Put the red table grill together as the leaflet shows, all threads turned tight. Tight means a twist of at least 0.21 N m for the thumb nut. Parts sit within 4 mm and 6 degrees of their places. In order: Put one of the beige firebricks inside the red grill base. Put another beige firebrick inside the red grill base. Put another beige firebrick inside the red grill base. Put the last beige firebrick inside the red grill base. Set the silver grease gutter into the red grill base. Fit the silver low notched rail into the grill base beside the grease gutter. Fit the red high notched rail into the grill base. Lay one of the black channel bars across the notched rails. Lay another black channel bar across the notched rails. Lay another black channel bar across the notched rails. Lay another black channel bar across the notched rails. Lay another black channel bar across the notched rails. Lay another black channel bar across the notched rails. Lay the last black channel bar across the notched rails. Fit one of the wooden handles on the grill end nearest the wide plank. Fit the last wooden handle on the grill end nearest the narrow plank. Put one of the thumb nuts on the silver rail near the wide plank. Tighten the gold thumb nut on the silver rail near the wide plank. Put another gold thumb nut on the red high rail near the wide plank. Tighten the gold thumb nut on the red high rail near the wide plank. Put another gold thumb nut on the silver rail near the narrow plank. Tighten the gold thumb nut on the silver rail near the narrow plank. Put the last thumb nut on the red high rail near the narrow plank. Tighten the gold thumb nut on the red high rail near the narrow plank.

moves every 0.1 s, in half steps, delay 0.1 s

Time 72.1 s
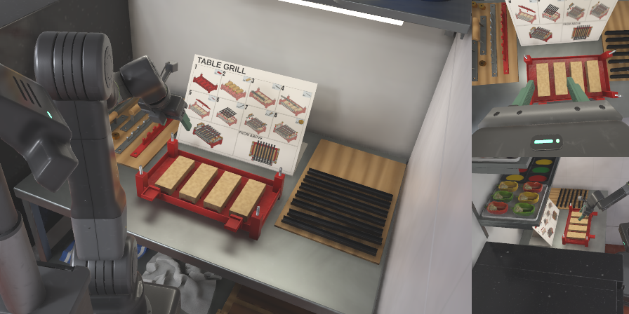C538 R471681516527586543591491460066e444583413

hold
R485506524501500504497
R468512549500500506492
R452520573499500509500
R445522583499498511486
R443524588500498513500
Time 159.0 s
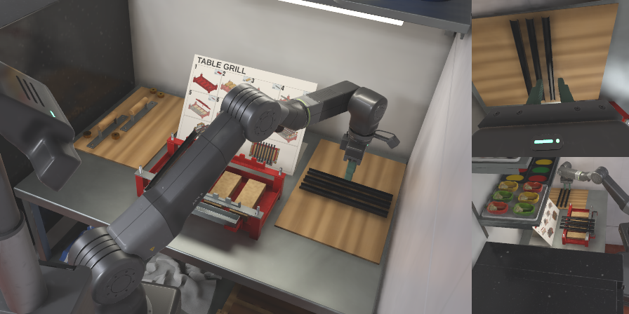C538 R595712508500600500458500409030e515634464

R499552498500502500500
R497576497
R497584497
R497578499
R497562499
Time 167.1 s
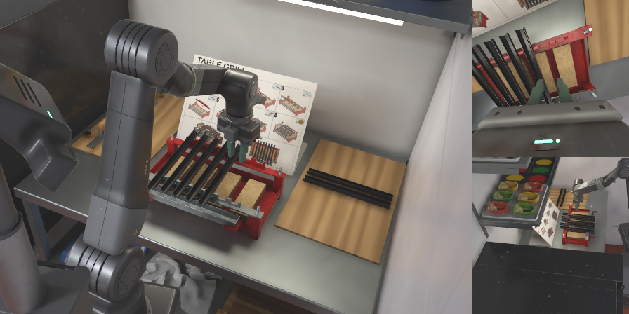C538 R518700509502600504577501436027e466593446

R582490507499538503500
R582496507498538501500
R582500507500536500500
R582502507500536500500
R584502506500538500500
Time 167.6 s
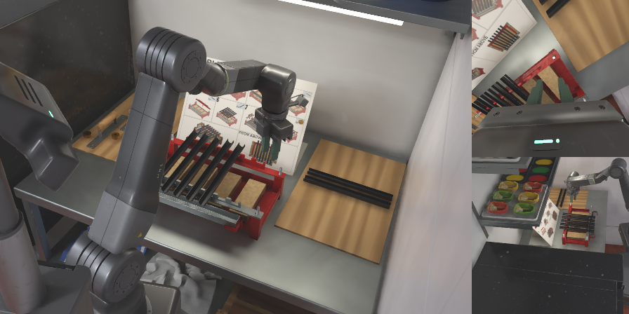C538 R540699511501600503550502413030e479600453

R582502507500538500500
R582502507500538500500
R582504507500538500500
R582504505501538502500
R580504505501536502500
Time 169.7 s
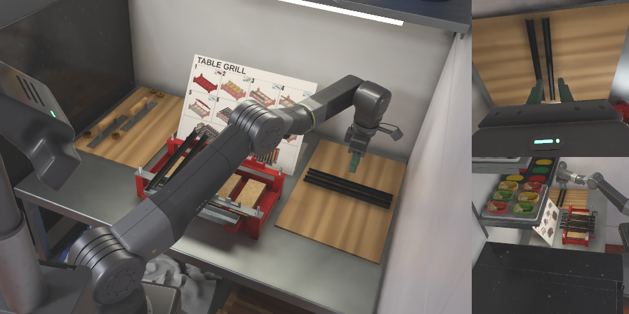C538 R600712517500600500458500409030e520647470

hold
hold
R495498497
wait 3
R497522499
R497550499
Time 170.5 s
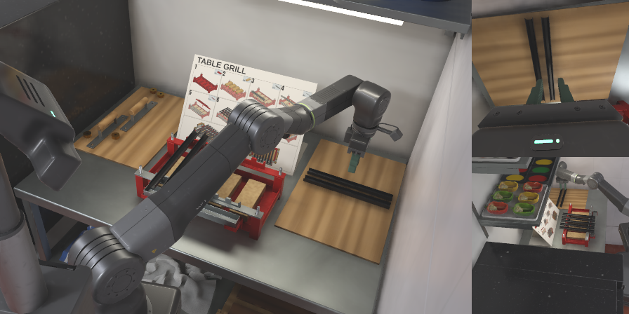C538 R599713517500600500458500409030e520647470

R497574499
R497584499501500497500
R497578497
R497560497
R497538499
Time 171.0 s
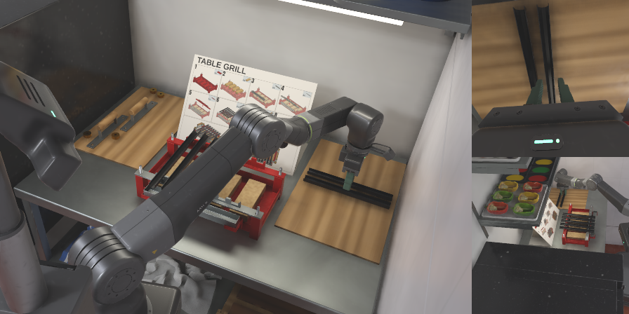C538 R599733517500600500458500409030e521652472

R497522499
R497510499
R497506499
hold
hold
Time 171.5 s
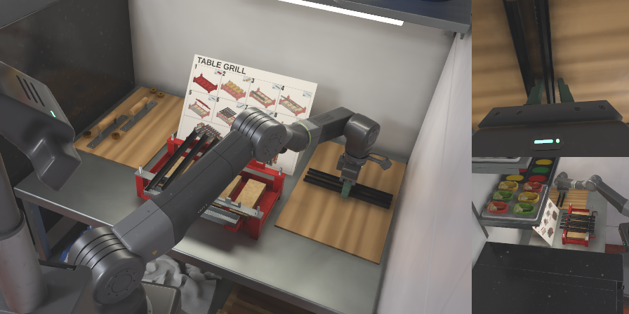C538 R599738517501600500458501409030e522654472

R497498499500502500470
hold
R497500499500500500500
hold
hold
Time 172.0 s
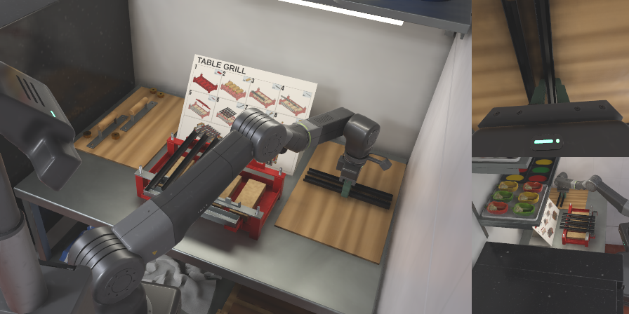C538 R599738517500600500457500410019e522654472

hold
R497470499500498500500
R497438497500494500500
R492412496502482499500
R486408496502468499500
R477410495499462498500
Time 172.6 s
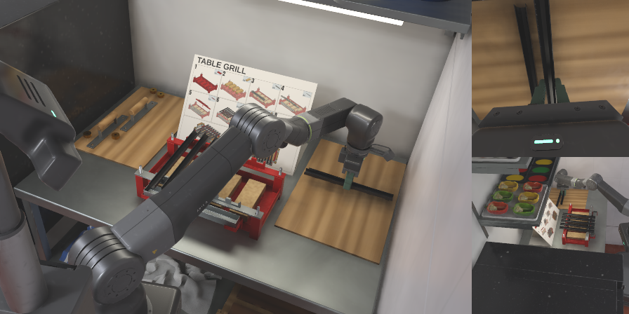C538 R598725517500600501466501406019e519646470

R467414494499462498500
R451422493502464499500
R438430491502464499500
R429444488500462500500
R420456486500462500500
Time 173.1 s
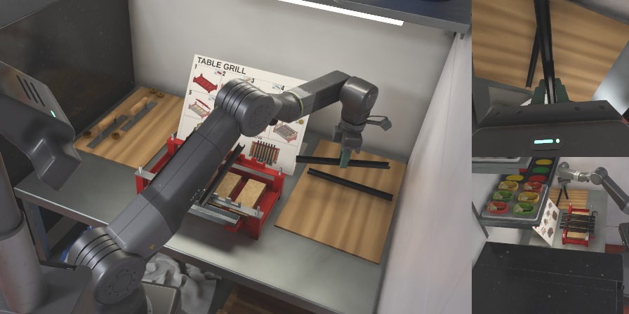C538 R587705515501600502501502400019e507626465

R413468486500462500500
R411474485499462498500
R411484485499464498500
R411490485502464499500
R409496486502462499500
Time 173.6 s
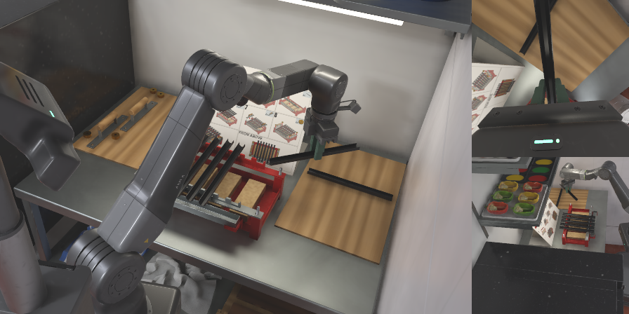C538 R564699512502600503535502407019e491608457

R409498486499462498500
R409500486499464498500
R409500486500464500500
R408500484500462500500
R409504486501462497500
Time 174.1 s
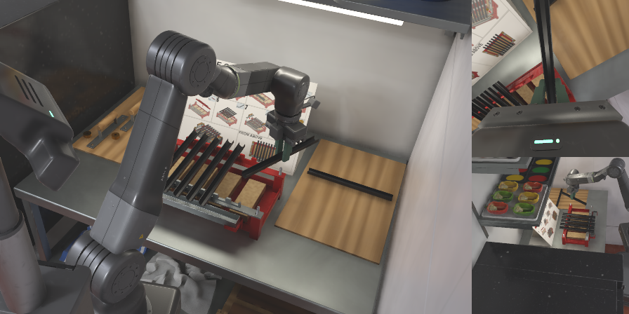C538 R540699508502600504566502425019e476597450

R409508486501462497500
R411510485499464498500
R418518487500466500500
R431526489500468500500
R457528491500478500500
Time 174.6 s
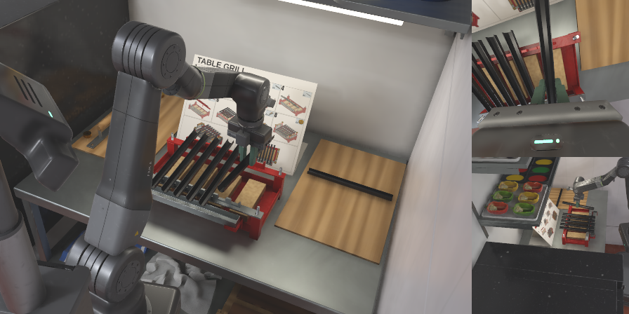C538 R517703505502600505587500451019e465592444

R480526496500488500500
R493520498
R499510498
R499504498
hold
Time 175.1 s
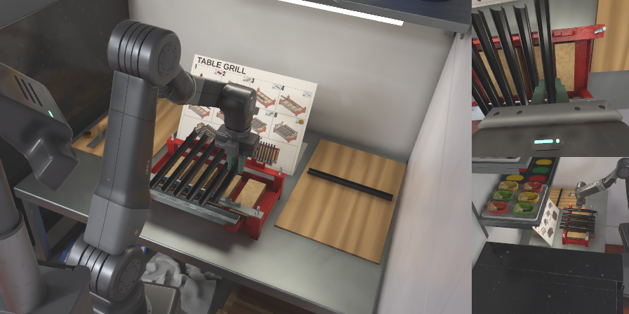C538 R513709504502600505591500459019e465593446

hold
R499498498
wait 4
R499512498
R499526498
R499530498
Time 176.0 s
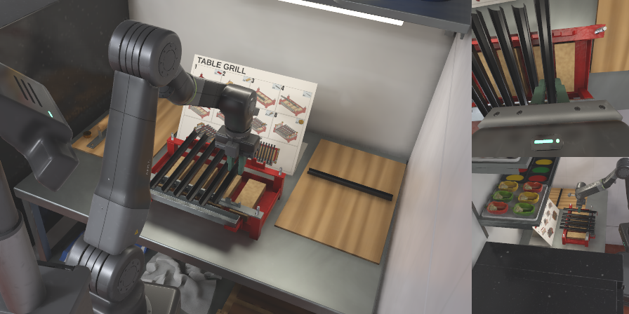C538 R513711504502600505591500458019e466594447

R499522498
R499510498
hold
hold
R497502499499500498510
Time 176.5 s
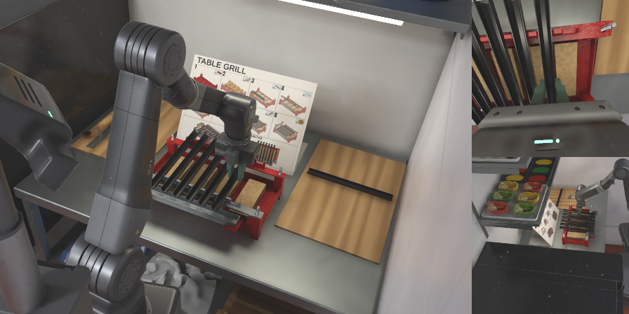C538 R513715504502600505591500458019e467594449

R497502499499500498508
hold
hold
R499498498
hold
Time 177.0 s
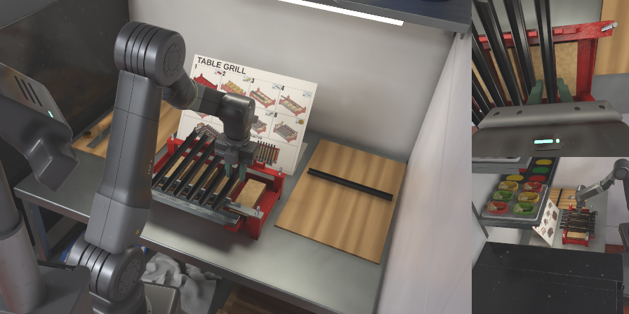C538 R513715504503600505591499459027e467595449

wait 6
R499500498
hold
hold
R499498498
hold
R499494498
R499468498
R501442497500506500500
R517434501500518500500
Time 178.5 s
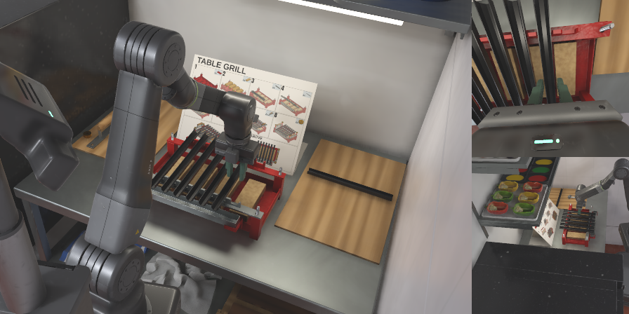C538 R513711504503600505591499458027e465593446

R538442506499530498500
R557458515499536498500
R569474517499538498503
R574486520497538499500
R575490522499538498500
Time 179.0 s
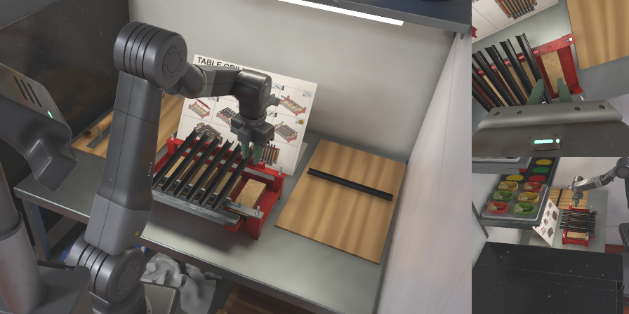C538 R527700507505600503574498433027e471595448

R575494522499538496500
R576498519499538496500
R574502520501538496500
R574502520501538496500
R574502520501536496500
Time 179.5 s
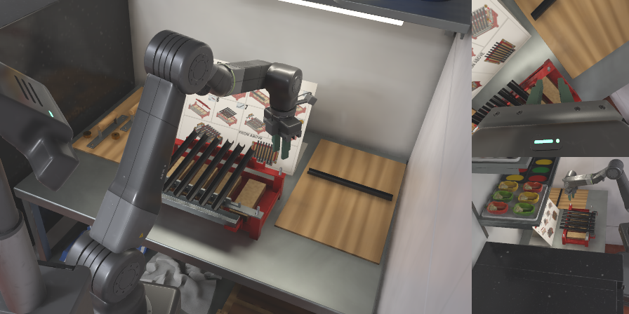C538 R548699514508600500546496411030e482604457

R574504520501536496500
R574504520503538495500
R574504520503538495500
R573504522503536495500
R575506522503536495500
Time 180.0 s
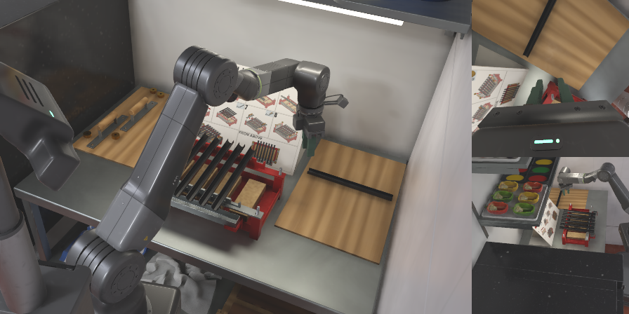C538 R568700520511599497512496401030e495617466

R574508520502538493500
R573510518502538493500
R571512519503536495500
R571516519503536495500
R566524516502536493500
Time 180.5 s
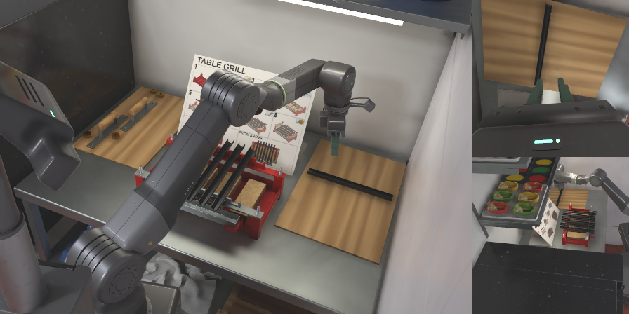C538 R589704526514599494478498403030e509637474

R557528513502532493500
R534526508503522495500
R515524501503512497500
R503514497
R499508496
